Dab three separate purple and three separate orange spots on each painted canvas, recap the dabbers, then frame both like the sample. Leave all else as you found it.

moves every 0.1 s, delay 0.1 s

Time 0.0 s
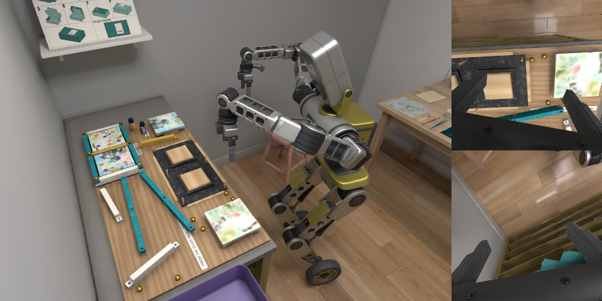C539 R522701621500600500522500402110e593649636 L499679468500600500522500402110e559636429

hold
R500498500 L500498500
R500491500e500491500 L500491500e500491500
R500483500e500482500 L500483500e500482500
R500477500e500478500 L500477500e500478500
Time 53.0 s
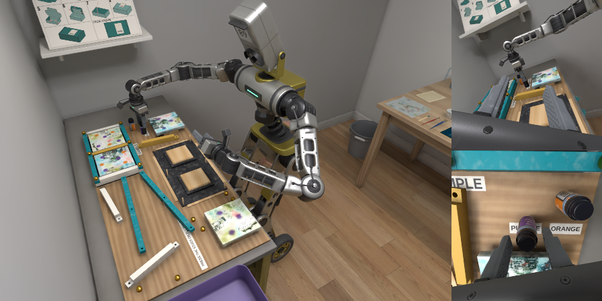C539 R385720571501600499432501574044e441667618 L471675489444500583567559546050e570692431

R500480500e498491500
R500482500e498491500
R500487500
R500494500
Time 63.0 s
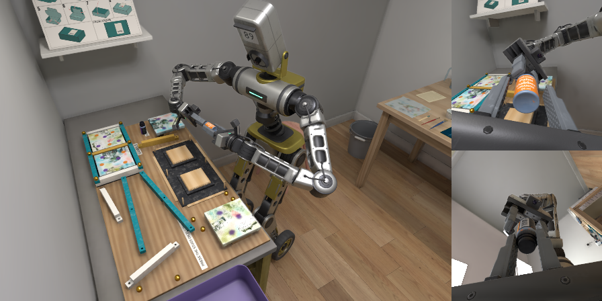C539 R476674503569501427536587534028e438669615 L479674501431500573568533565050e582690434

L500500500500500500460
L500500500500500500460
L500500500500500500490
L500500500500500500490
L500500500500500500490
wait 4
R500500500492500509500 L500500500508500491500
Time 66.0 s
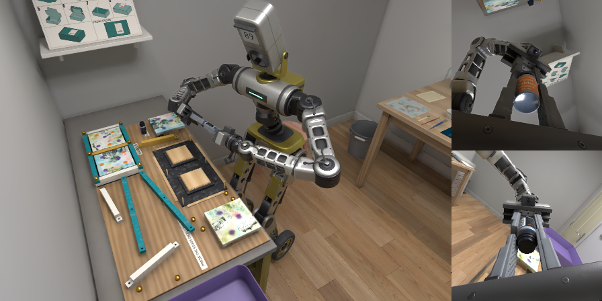C539 R476674504569499428454423456028e446690614 L479674501431501572437451440029e579667425

L501500500500501501500
hold
R498500500500500500500
hold
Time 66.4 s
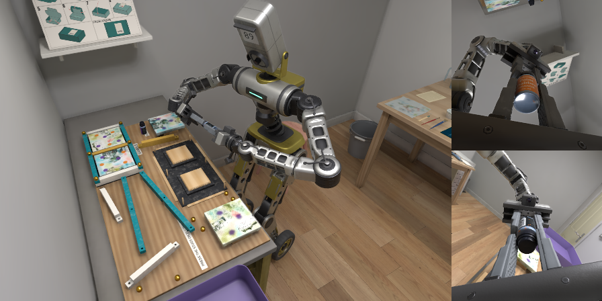C539 R476674504569500428454423456028e446690614 L479675501431500572437451440029e579667425

hold
R498500501493500508500 L502499501507501493500
R497500502485501516500 L502499501515501484500
R497500502484501517500 L502499501516501484500
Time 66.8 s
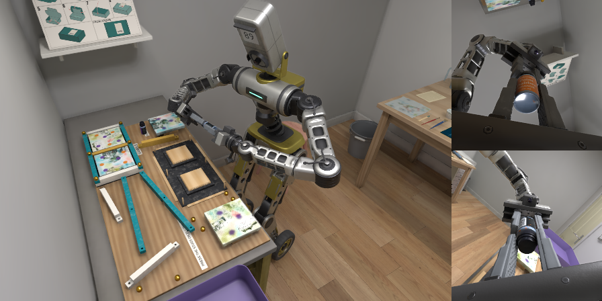C539 R476674504570500428461416462028e447692613 L479674501431500572433462436029e579666425

R497500502487500514500 L502499500512501487500
R498500501493500508500 L502500500507501493500
R499500500
hold
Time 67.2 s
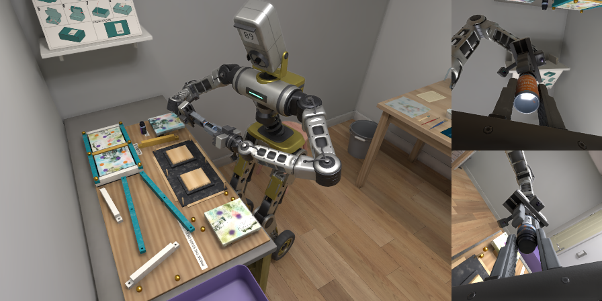C539 R475674505569500428476406477028e448694613 L479674501431500572429484432029e579665425

hold
R497500503 L503499499
R493500507 L505500495499500500500
R486500515 L509502488495500501500
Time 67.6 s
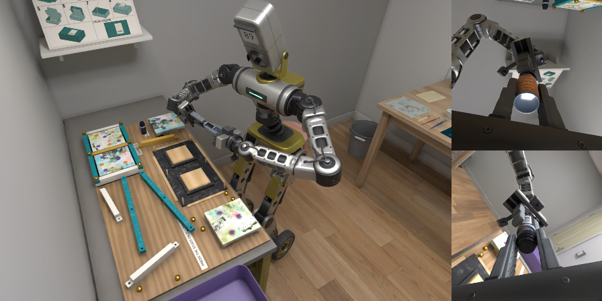C539 R474674506569500428476406477028e449693615 L480674500431500573428483432029e580664425

R481500521e504488517 L511505482488500504500
R483500520e503488515 L511509477476501508500
R487500515 L509513473465502511500
R493499508 L508516471458505513500
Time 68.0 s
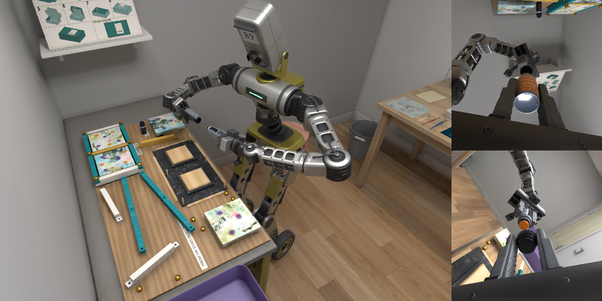C539 R467674513569500428476406477028e450689621 L485677492431514571430460441029e588652425

L507518470455509513500
L508518468455513512500
L508517468455517510500
L508517468456520509500e496468507
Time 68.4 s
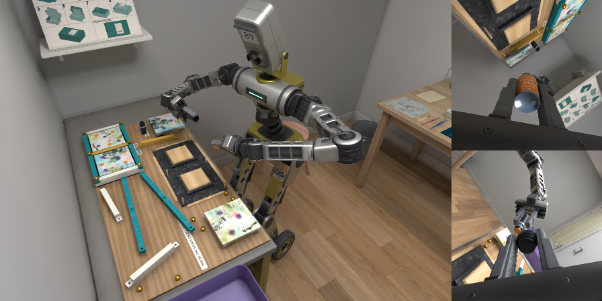C539 R466674515569500428476406477028e450688621 L488685478436547561437423493029e590637427

L509517468457523508500e496479505
L510517468459526505500e496490502
L510516467460528503500e494496500
L509516467462531501500
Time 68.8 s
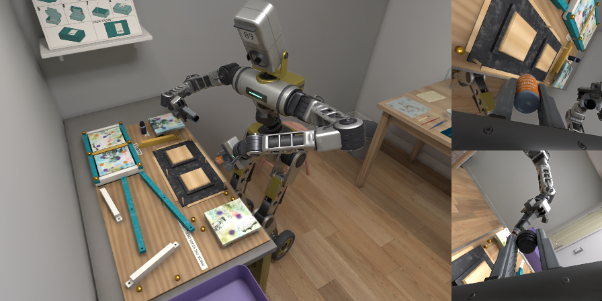C539 R466674515569500428476406477028e451688621 L493693464450576543455436562029e588631428

L510515467464534499500
L510514467467536496500
L511514466469537493500
L511514467472538490500e481499500
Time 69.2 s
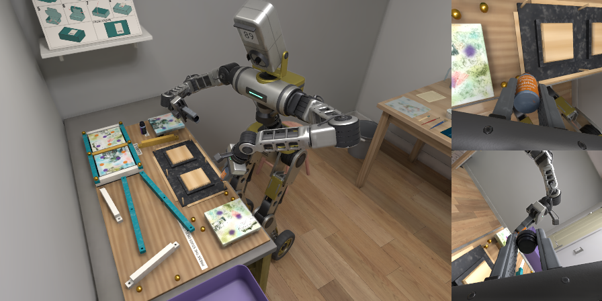C539 R466674515569500428475406477028e451688621 L497699449470594518499481598029e582628429

L510514469475537488500
R500500500 L508517475481530489500
L506520482487521491500
L504518490493512495500
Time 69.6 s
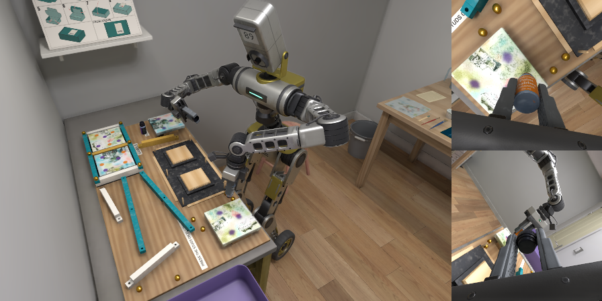C539 R466674515569500428475406477028e451688621 L501706437490599495546509588029e574628428

L502513497e496508498
L500506500500501500500e499507498
hold
hold
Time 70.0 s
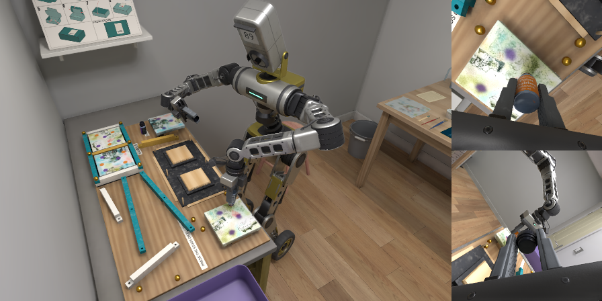C539 R466674515569500428475406477028e451688621 L502711435492599492553511584029e573631428

hold
L500504500
L500508500
L500513500
L500515500
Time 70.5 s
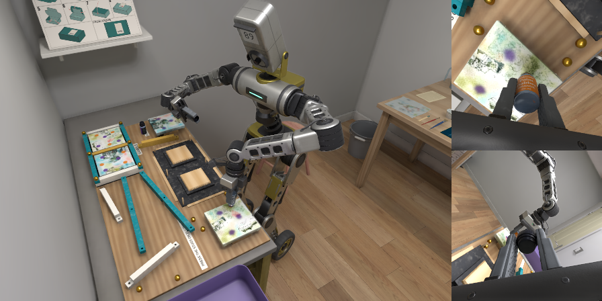C539 R466674515569500428475406477028e451688621 L502713435492599492553511584029e572632427

L500512500
L500507500e499507498
Le500509498
L500503500
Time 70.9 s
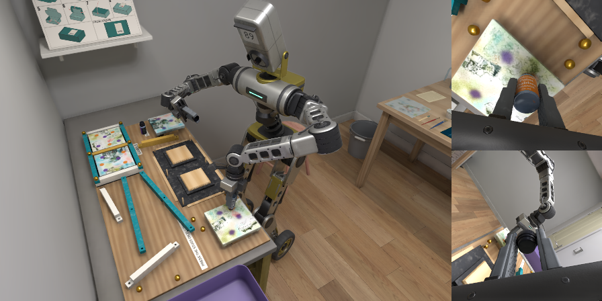C539 R466674515569500428476406477028e451688622 L502716435492599492553511584029e572635427

L499498498
L498492495
L494488485
L491490475
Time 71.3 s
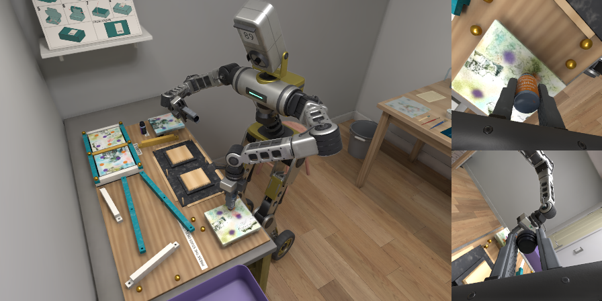C539 R466674515569500428475406477028e451688621 L501714434492599492553511584029e572634427

L488496468
L487501467
L490507476
L495512487
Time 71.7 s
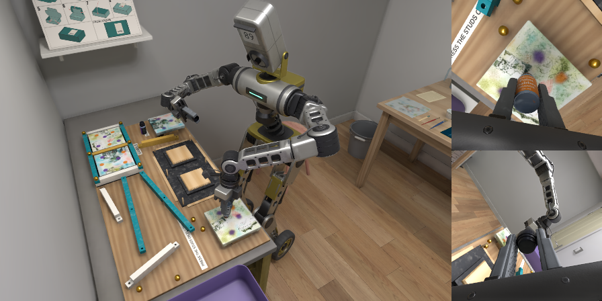C539 R466674515569500428475406477028e451688621 L496713420493599493553510584029e569637426

L498511494
L500508498
L500505500
L501504500
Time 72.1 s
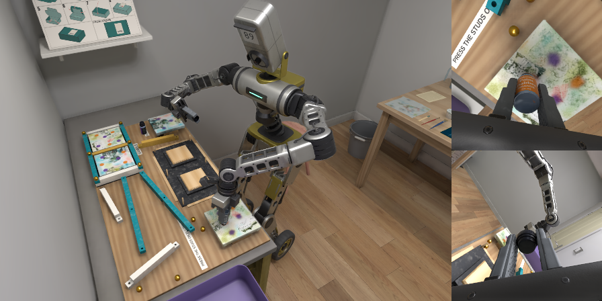C539 R466674515569500428476406477028e451688621 L496716418492599492553511584029e568639426

L501500500
L504494499
L513489497
L522488495
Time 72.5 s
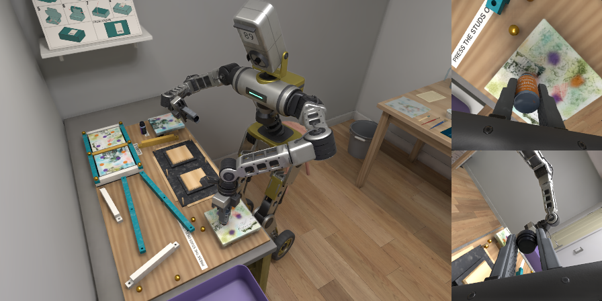C539 R465674515569500428475406477028e451688621 L497715417492599492553511584029e571638426

L532494493
L536499492
L529506494
L518511496
